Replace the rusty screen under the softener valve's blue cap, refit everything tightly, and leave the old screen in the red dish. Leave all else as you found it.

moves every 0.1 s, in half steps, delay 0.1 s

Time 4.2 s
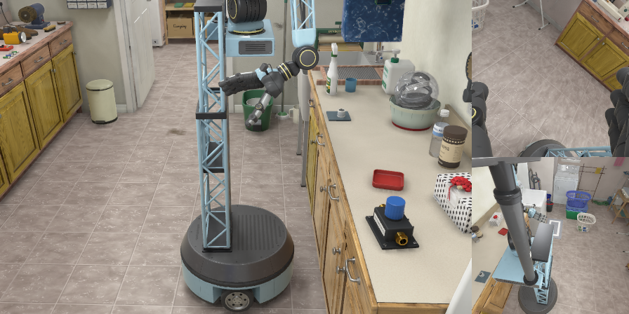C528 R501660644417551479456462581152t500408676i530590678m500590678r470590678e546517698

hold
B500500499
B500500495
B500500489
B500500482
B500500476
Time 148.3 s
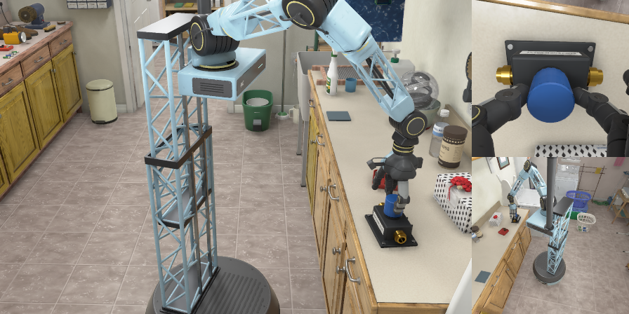C528 R623715572500600500512500599049t500463675i530597676m500536678r470597676e549558564

R506500499498598502500
R505500497498600502500
R505500497498602500500
R503500495500600500500
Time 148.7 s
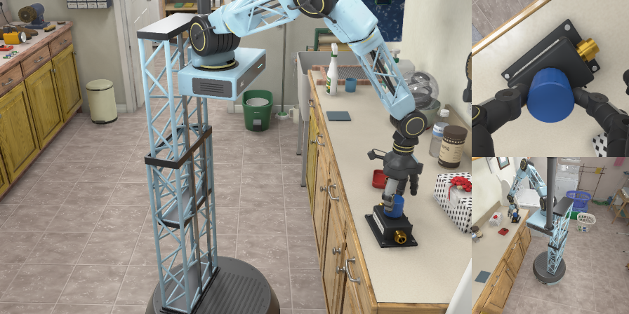C528 R623715573500600500573500568049t500463675i530597676m500536678r470597676e555553572

R502502498500598500500
R501500496498576502500
R499500496498540502500
hold
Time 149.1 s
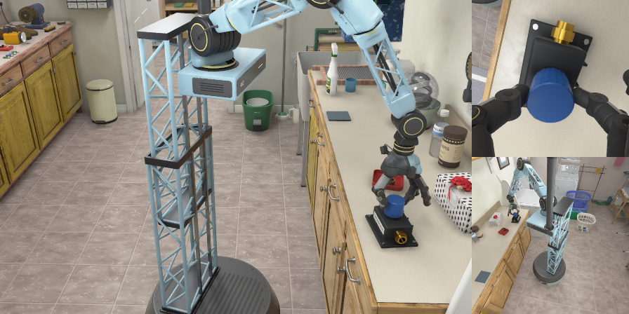C528 R623715573500600500597500523049t500463675i530597676m500536678r470597676e560550578

hold
R500500498500500500500
hold
hold
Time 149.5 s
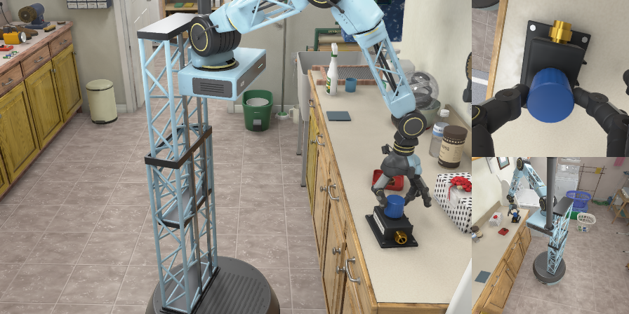C528 R623715573500600501598500522049t500463675i530597676m500536678r470597676e560550578

hold
R499500496500496500500t500516496i500499500m500473492
R499500496500494500500t500507499m500488498
R499500496498494500500t500499500i500501500m500500501
R499500496498492500500i500501500m500501500
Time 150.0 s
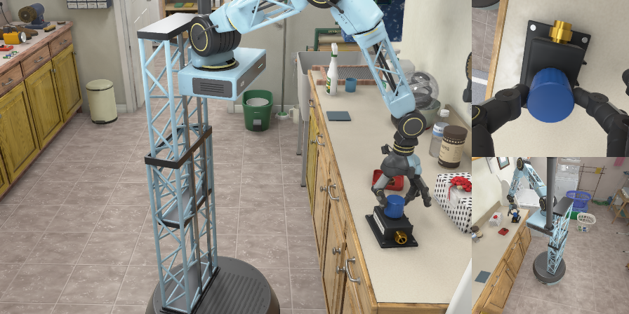C528 R623715573500600501597500524051t500463675i530596676m500536678r470597676e560550578

R499502496500484500500t500499500
R499502496500470502500t500499500
R500502498500440500500t500498500m500501500
R500500500500410500500t500495500m500503500
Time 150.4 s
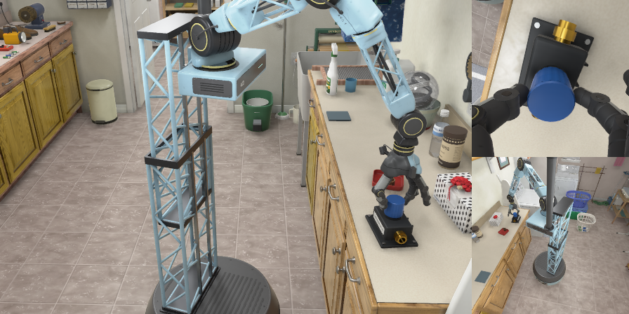C528 R623715572500600500592500538055t500461675i530598676m500539678r470597676e558551575

R498500502502396500500t500496500
R500498500502396500500i500502499r500502499
R500502500502400498500i500514492r500514492
R502500502500400498500t500499500i500516491r500520487
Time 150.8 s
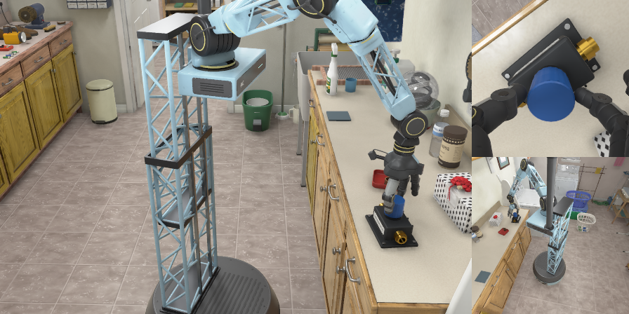C528 R623715572499600501546500589061t500457675i530599675m500541678r470598675e551557567

R500500502500402498500i500514491r500520486
R500500502500404500500i500509493r500514489
R500500500502406500500i500506495r500509493e464536460
R500500500502408498500t500499500i500507494
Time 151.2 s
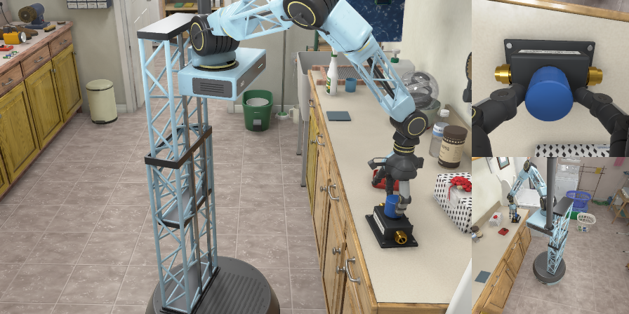C528 R623715572499600500479500598061t500457675i530613667m500541678r470620660e546562560

R498500498502408498500r500503498
R500500500500408498500i500505496
R502500502500408498500i500506495
R500500502500410498500
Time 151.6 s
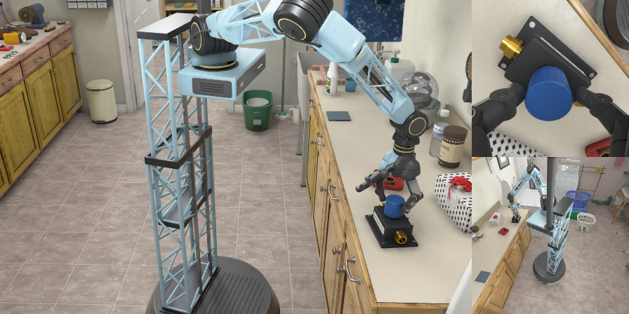C528 R623715572500600500424500565062t500456675i530615665m500541678r470625657e541568555

R498500500500412500500
R500500500500412500500i500505496
R500500500500410500500
R500500500502410498500i500505496
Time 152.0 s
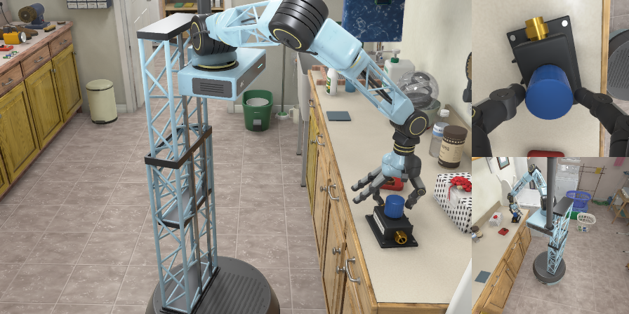C528 R623716572499600500400499509062t500456675i530618663m500541678r470625657e537572552

R500498500502410498500i500505495e480524484
R500500500500410498500i500505496
R500502500500410500500
R500500502500410500500
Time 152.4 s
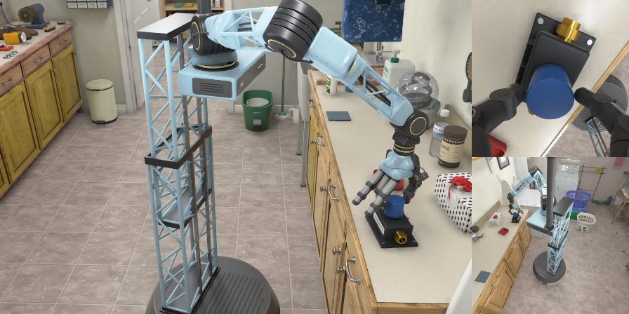C528 R623716572500600500415500448062t500456675i530621660m500541678r470625657e534576549

R500500502502412500500i500504496
R500500502502412498500
R500500500500410498500
R500500498500410498500i500504496e490518492
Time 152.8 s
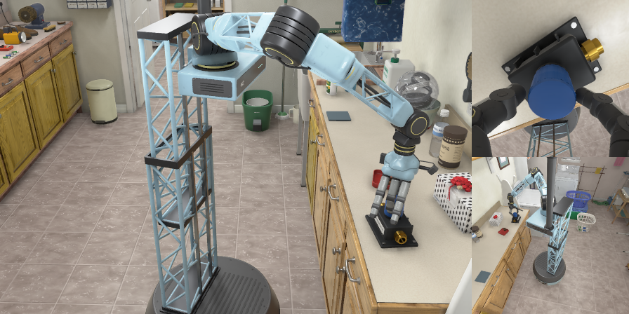C528 R623716572500600501461500408062t500456675i530622660m500541678r470624657e532580547

R500498500500410500500i500503497
R500500500502410500500
R500500500500410498500
R500500500500412498500
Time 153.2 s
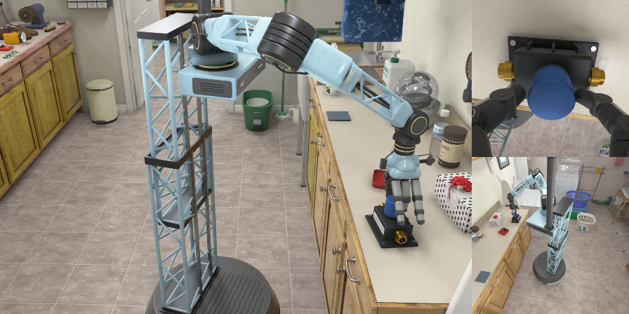C528 R623716572499600501524501403062t500456675i530621660m500541678r470624657e530583546

R500498500500412500500i500503497e488518492
R500500500500410500500
R500502500502410500500
R500500502502410498500i500503497
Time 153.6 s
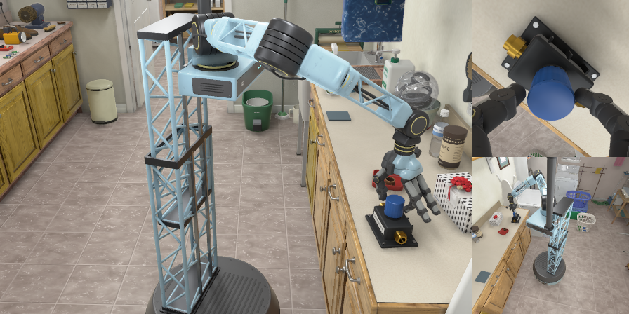C528 R623716572500600500576500435062t500456675i530620661m500541678r470624657e529586545

R500498502500412498500
R498500500500414498500i500503497e488522492
R500500500500432500500i500503497e486528491
R500502498500464500500i500506494
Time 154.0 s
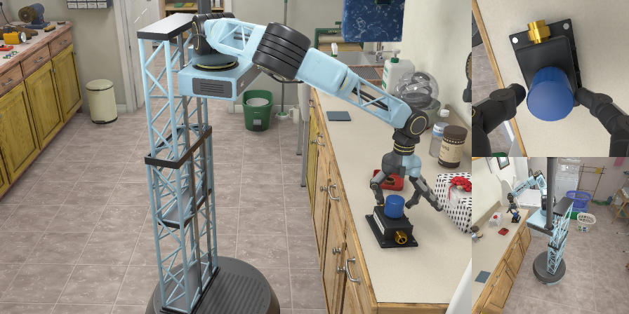C528 R623716572500600500600500491062t500456675i530618663m500541678r470624657e526590543

hold
hold
hold
R498498502500504500500t500501500m500498500
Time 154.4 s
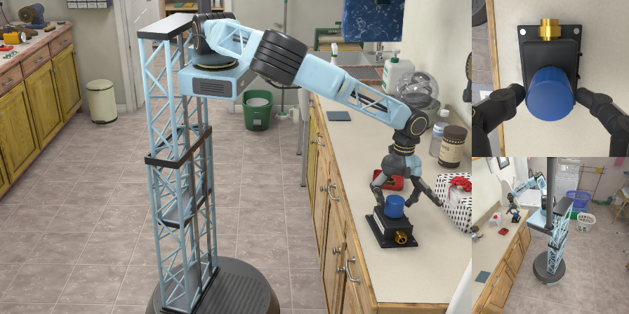C528 R623716572500600500600500500062t500456675i530619662m500541678r470624657e526591543

R498498502500508500500t500504500m500495500
R500498502500512500500
R500500502500516500500t500504500m500495500
R500500502500522502500t500504500m500499500
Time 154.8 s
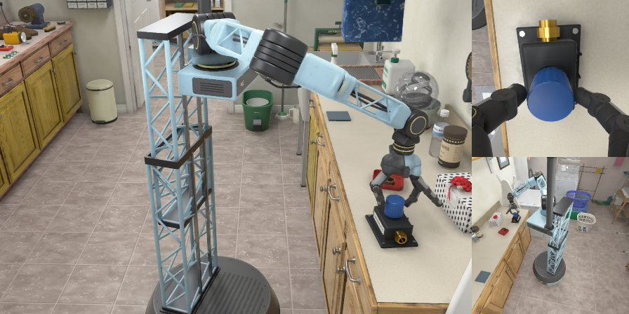C528 R623715572500600500600500494056t500459675i530619662m500538678r470624657e526590543

R500500500500534502500t500504500m500501500
R500500500500554500500t500504500
R500502498500574500500t500504499i500505495m500491498
R500502500500584500500t500515496i500502498m500472492r500497503e502496502
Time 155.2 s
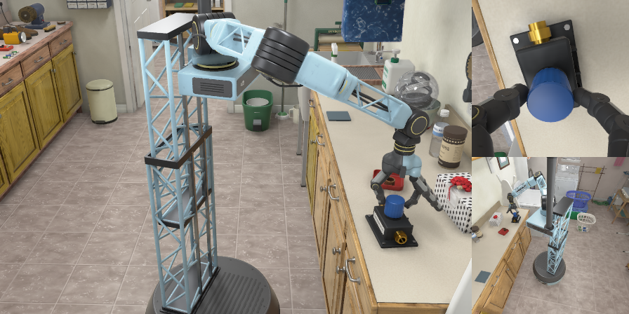C528 R623716573500600500594500465054t500462676i530619662m500539678r470624657e527589544

R500504500498588502500t500525492i500498501m500457484r500493506
R498504502498588502500t500528491i500495504m500455482r500491508
R498504502500588502500t500528491i500495504m500455482r500492506e505492503
R496504503500588500500i500497502r500492506
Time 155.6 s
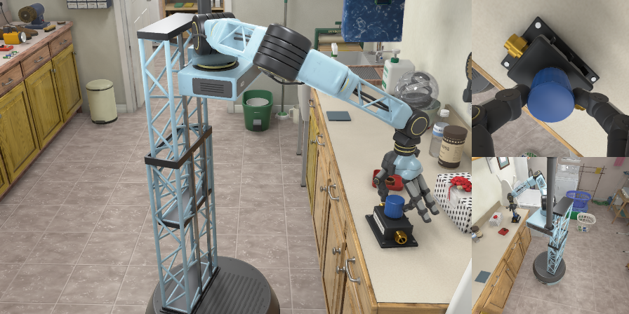C528 R624716572500600500557500418049t500464675i530612667m500536677r470618663e529587544

R496504503500582500500i500498502m500454482r500494505
R496504503500570502500i500498501e502496502
R496504503500562502500
R496504503500558502500i500498501m500455482r500498501
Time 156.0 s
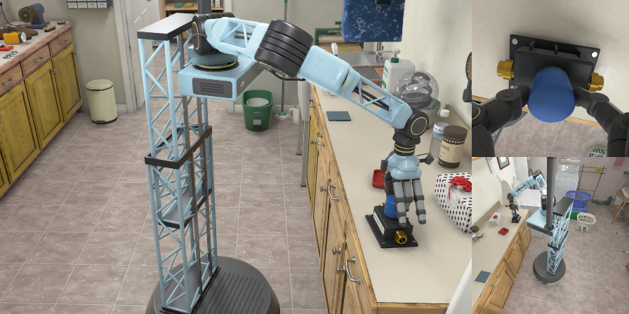C528 R624716572500600500506500400049t500464675i530608670m500536677r470608670e529586545

R495504505500558502500m500454481r500496502
R495504505500558502500r500495503
R495504505500558500500m500455482r500495503e500498500
R495504505500558500500r500495502
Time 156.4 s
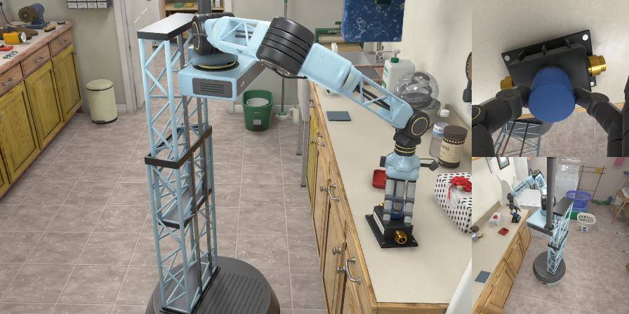C528 R624716572500600500466500406049t500464675i530603674m500536677r470604672e531584546

R495504505502558502500
R495504507502558502500m500454481r500497501
R497504507500558502500m500454482r500495502
R497502507500558500500
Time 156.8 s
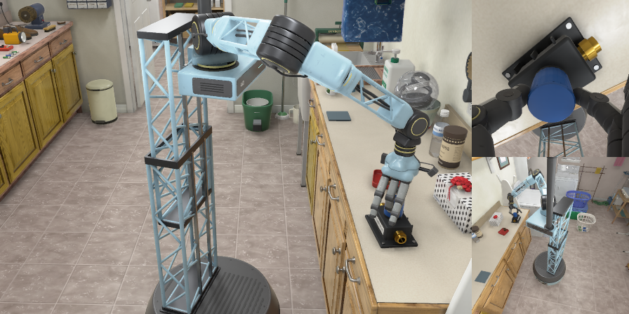C528 R624716572500600500431500427049t500464675i530603674m500536677r470599674e531583546

R497502507500558500500
R497504507500558502500
R497504507500550502500e505498503
R500500500500484500500
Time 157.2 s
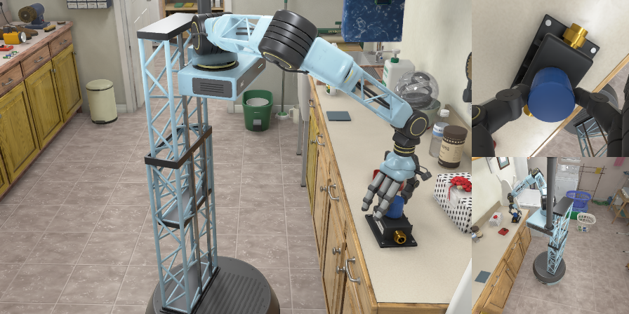C528 R624716572500600500409500459049t500464675i530603674m500536677r470595676e532581547

hold
R500500502
hold
hold
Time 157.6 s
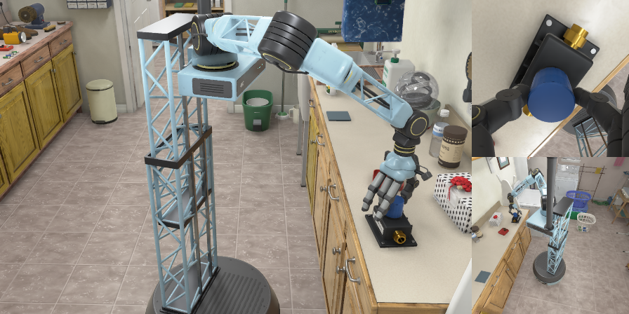C528 R624716572500600500413500450049t500464675i530603674m500536677r470595676e532581547

R500502502500500500500
R500508502500508500500
R500512502500516500500
R500516502500520500500
R500518502500522500500
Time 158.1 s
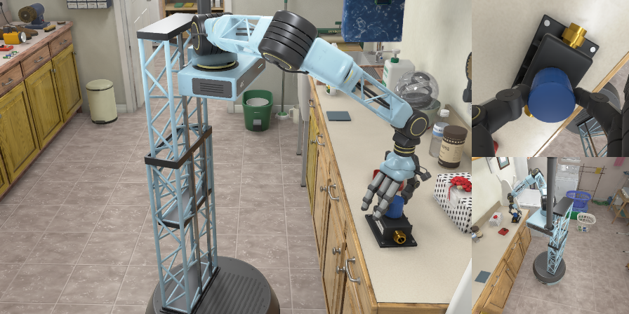C528 R624716572500600500410500456048t500465675i530603674m500536677r470595676e532581547

R500518500500520500500
R500518500500518500500
R500518502502516500500
R500518502502514500500
